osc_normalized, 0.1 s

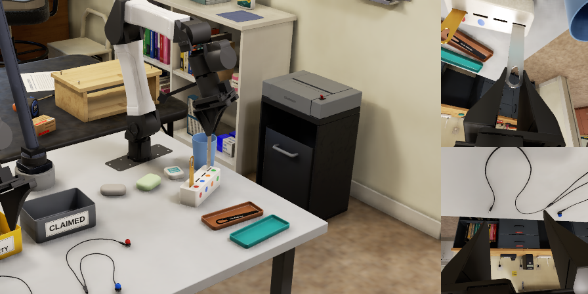R 325 -296 919, 52 2 -85, -20 98 -10, 75. L 309 321 959, 37 15 -92, -35 94 1, 21. Camera 1494 -913 1694, -62 67 -42, 72 69 4

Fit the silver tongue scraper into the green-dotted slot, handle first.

[0.000, 0.000, 0.000, 0.000, 0.000, 0.000, -1.00, 0.004, 0.002, -0.005, 0.000, 0.008, 0.002, 0.52]
